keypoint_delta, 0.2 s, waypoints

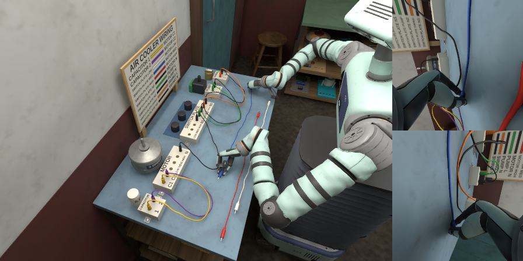R 296 810 1069, 7 70 71, -100 -1 10, 0, tips 12 31 105, 13 50 107, 6 38 53. L 86 811 516, -29 71 -65, 92 1 -40, 0, tips 11 -29 105, 13 -48 107, 5 -37 53. Base. Camera 1581, -1 74 68, 100 2 0

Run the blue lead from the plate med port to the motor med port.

R502491499506502498497502499t501514495i503481493m500500500 L503491499498502504506502500t503482494i503519493m500499499 B500500500
